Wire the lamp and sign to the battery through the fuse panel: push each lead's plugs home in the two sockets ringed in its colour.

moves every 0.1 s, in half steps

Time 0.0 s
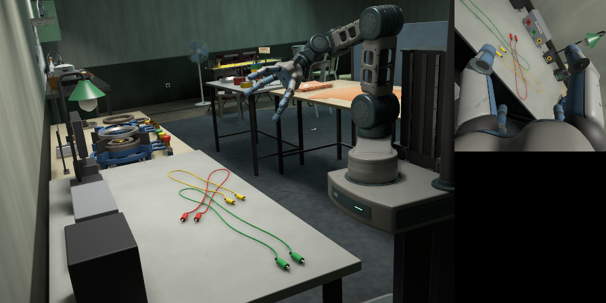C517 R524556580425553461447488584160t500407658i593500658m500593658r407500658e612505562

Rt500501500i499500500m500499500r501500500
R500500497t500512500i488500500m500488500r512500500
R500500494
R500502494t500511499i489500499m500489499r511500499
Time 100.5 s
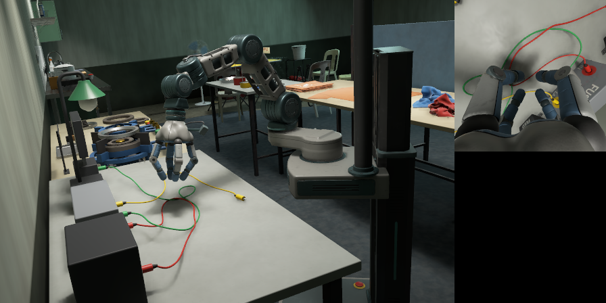C517 R450597530488596473409479465037t500471657i528500657m500528657r472500657e511516592

R542498512513462493500
R542498512510462496500
R542500512506462497500
R542500512501460499500
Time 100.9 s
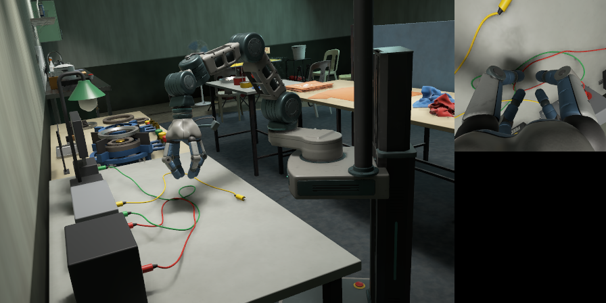C517 R459597533496597477420483443037t500471657i528500657m500528657r472500657e513515593

R542500512499460499500
R544502511496460499500e514504520
R542504509492462500500e512506521
R542504512487462498500e511498523
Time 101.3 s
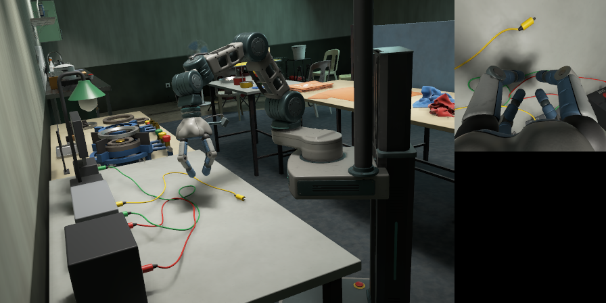C517 R469598535504596473443480421037t500471657i528500657m500528657r472500657e516515598

R542504512485462495500e505494523
R541506511485464493500e500500520
R541506511485464493500e494508517
R541510511483464491500
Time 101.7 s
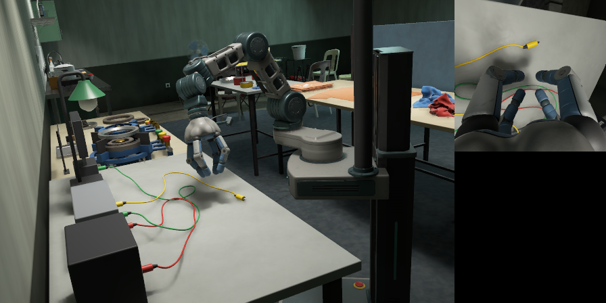C517 R478599537517592465465472411037t500471657i528500658m500528657r472500657e517515602

R539514509482466490500
R534516506483470488500
R528516503486474488500
R520514500490482493500
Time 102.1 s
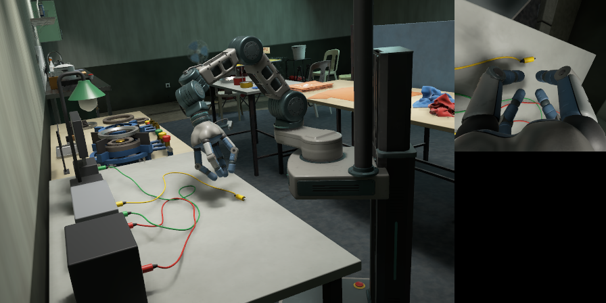C517 R485601538530587460480464409037t500471657i528500658m500528657r472500657e513518603

R513514499494488494500
R507510499
R503506497
hold
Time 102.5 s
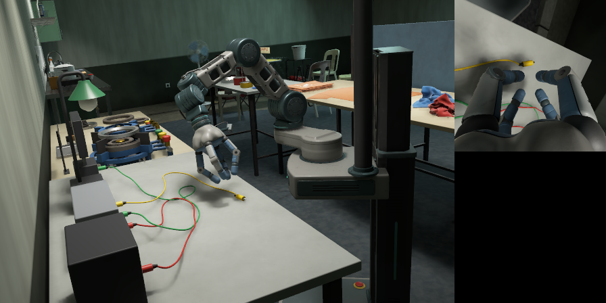C517 R487604538534585460484463409037t500471657i528500658m500528657r472500657e511519602

hold
hold
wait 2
R510512499490500493500
R520524498479500484500
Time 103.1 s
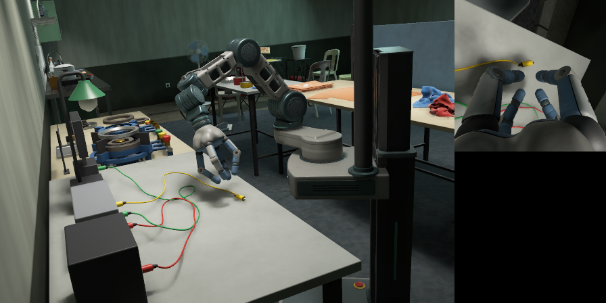C517 R487604538534584459484462409037t500471657i528500658m500528657r472500657e510520603

R524528499475500480500
R526528498475500480500
R527528496475500480500
R526528498478500480500
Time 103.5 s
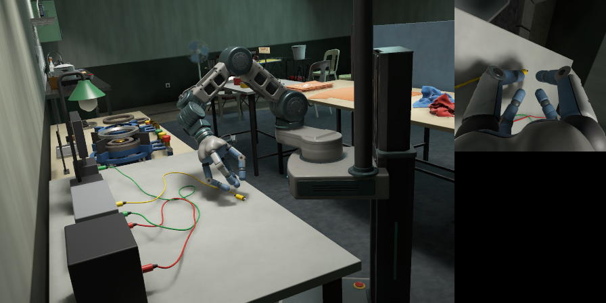C517 R494610537547568444477448418037t500471657i528500658m500528657r472500657e503527605

R518530496485500487500
R511530492t500501500i499500500
R506526494t500503499i495500498m500495498r505500498
R501520499t500504500i496500500m500496500r505500500
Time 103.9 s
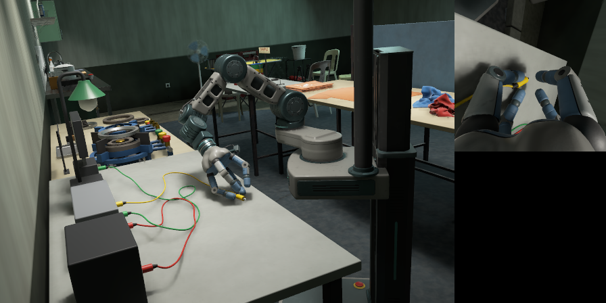C517 R496616535551561439474444421036t500473657i527500657m500527657r473500657e499532604

R500514500t500502499i497500499m500497499r503500499
R500510500t500503499i494500498m500494498r505500498
R500508500t500504499i491500497m500491497r508500497
R500508500
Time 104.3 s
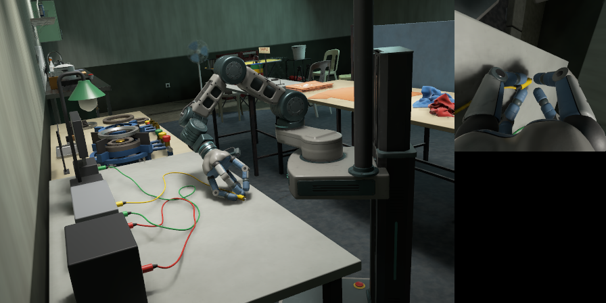C517 R497618535551561439474444421023t500479655i520500655m500520655r479500655e498533604

hold
Rt500501500
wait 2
R499500499t500503499i497500499m500497499r507500497
R497494500i497500498r508500497
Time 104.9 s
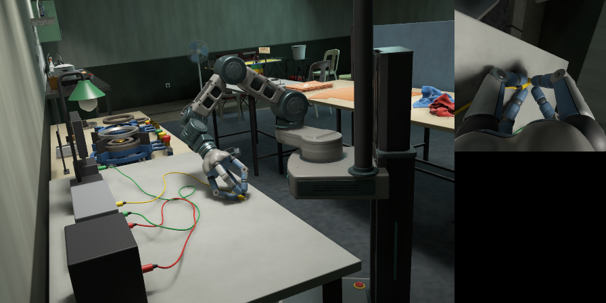C517 R496618536550561439474444421017t500480655i515500654m500515654r480500655e498533604

R491482503t500504499i496500499m500496499r509500497
R483470508500502500500t500502500i501500501m500501501r505500499
R469466514504510501500t500501500i505500503m500505502r501500500
R457468519508518506500
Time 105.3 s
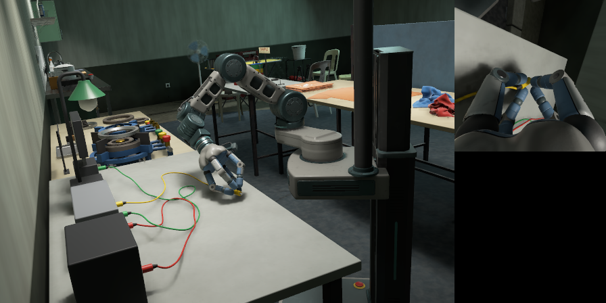C517 R493613537548562439472445422017t500478656i514500654m500514654r480500656e499530606

R451470522511526509500t500501499r502500499
R447474523514532509500t500502500i500500501m500501501r504500499
R444478523515534507500
R443482524515536507500t500503499i499500499m500499499
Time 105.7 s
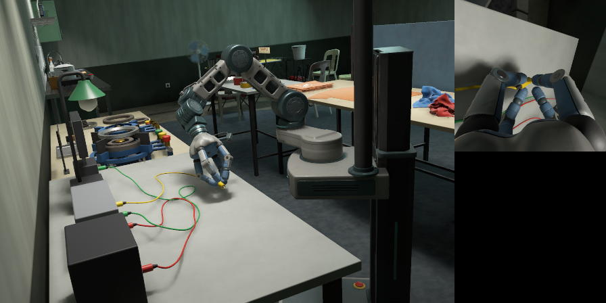C517 R481608542531571437458450424020t500478657i517500656m500518655r480500657e506523611

R443484524514536506500t500502499i500500499m500499500
R443484524514536506500
R442488523514538503500
R443488522513538502500
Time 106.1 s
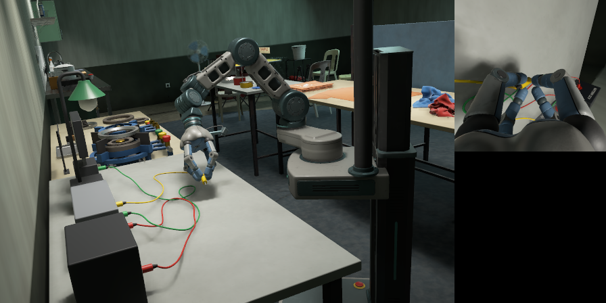C517 R468605547511578439440456433019t500478657i517500655m500517655r480500657e512519613

R442490523511538503500t500503499i499500500m500499499r505500498e520494506
R442492523510538502500t500502499i500500501m500500499r503500498
R442492523507540502500
R439494520504540501500t500503499i499500500m500499500r504500498
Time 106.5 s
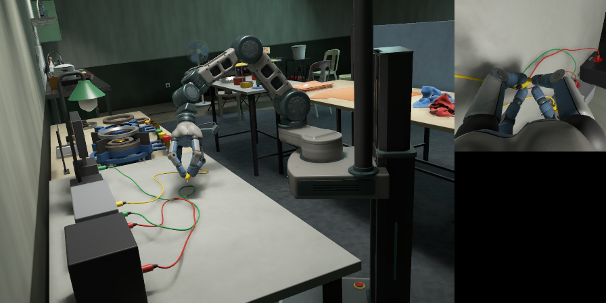C517 R457603551496582443425460447019t500478657i517500655m500516655r480500656e514517614

R440494521501540501500t500504499i497500499m500498500r506500498
R440494521499538501500t500503499i499500499m500499500r504500498
R440496521497538500500i498500499m500499500r506500498
R439498520496540501500t500502499i502500500m500502501r503500499
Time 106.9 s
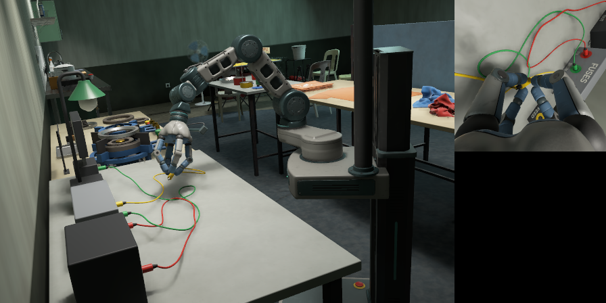C517 R443602556480582447413460470017t500479657i515500655m500515655r480500656e514517614

R440498519493540504500i501500500m500501500
R442500520491538508500t500503499i500500499m500500499r505500498
R442502520491538508500t500504498i498500499m500498499r506500497
R440502519490538510500t500505498i497500499m500497499r508500497
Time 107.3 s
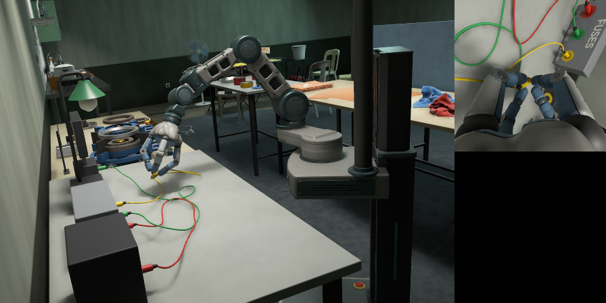C517 R430602560463579451410456498018t500479657i515500654m500516654r480500657e513517613

R439502517488536511500i496500498m500496498r509500496
R439502517490536513500t500506497i496500498m500496498r510500495
R439504514491536514500
R440508507490536515500
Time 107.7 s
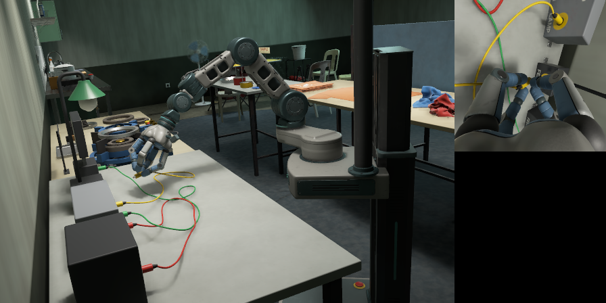C517 R415602565443571458418450528014t500479656i512500653m500512653r481500656e510519611

R443508505493532515500e483522477
R452510502494528514500e485522476
R466508499496520510500e485514478
R475508494498512507500
